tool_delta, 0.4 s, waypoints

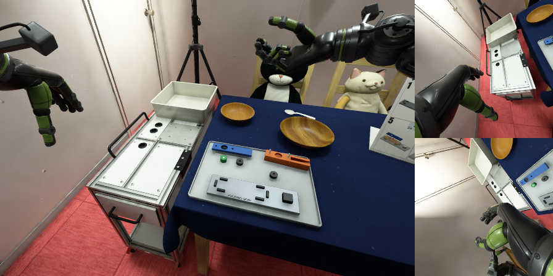R 135 91 482, -89 -38 24, -22 84 49, 42, tips 15 18 124, 24 75 125, 6 75 125, -10 40 66, -22 39 59. L -293 221 322, 0 100 0, 12 0 -99, 96, tips 15 12 123, 21 -106 124, 4 -106 125, -13 -107 122, -28 -104 102. Base. Camera 516, 0 63 77, 100 0 0

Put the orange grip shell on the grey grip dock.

R574506479530585575501t500500500i500500500m500500500r500500499l500500500 L500500500500500500500
